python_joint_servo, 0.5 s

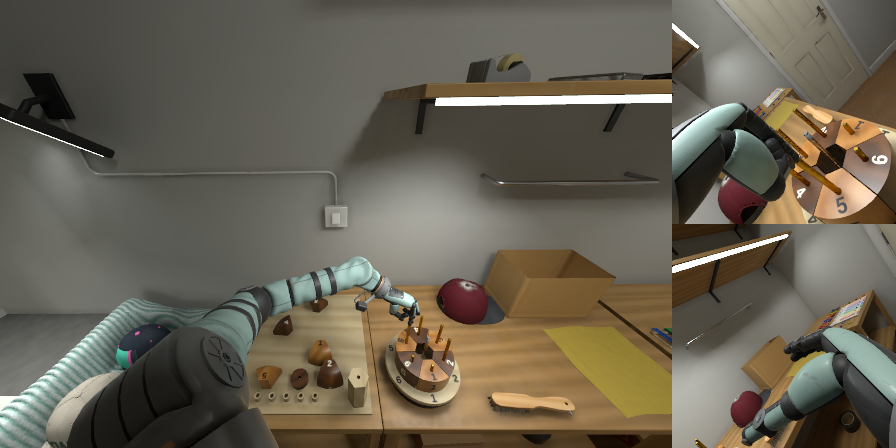R joints -33 25 9 127 120 -29 11, 320 -274 1076, 49 87 -2, 87 -49 6, 81, tips 13 -10 103, 18 89 104, 3 90 105. L joints 27 51 -27 86 117 -58 -35, 498 233 990, 11 -33 -94, -53 78 -34, 0, tips 18 -37 68, 15 -40 104, 5 -36 63. Torso joints 379. Base. Head 46 28. Camera 64 66 1538, 60 64 -48, 72 -69 -1
right.servo_j([-0.574, 0.435, 0.158, 2.215, 2.088, -0.501, 0.197])
right.gripper.move(0.081)
right.move_thumb(0.013, -0.010, 0.103)
right.move_index(0.018, 0.089, 0.104)
right.move_middle(0.003, 0.090, 0.105)
left.servo_j([0.474, 0.892, -0.478, 1.499, 2.039, -1.018, -0.615])
left.gripper.move(0.000)
left.move_thumb(0.018, -0.037, 0.068)
left.move_index(0.015, -0.040, 0.104)
left.move_middle(0.005, -0.036, 0.063)
torso.move(0.379)
base.move(0.000, 0.000, 0.000)
head.move(0.809, 0.489)

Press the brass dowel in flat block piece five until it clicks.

right.servo_j([-0.573, 0.436, 0.158, 2.215, 2.086, -0.499, 0.198])
left.servo_j([0.449, 0.820, -0.483, 1.416, 2.023, -1.005, -0.713])
left.move_index(0.015, -0.041, 0.104)
left.move_middle(0.005, -0.036, 0.062)
head.move(0.808, 0.488)
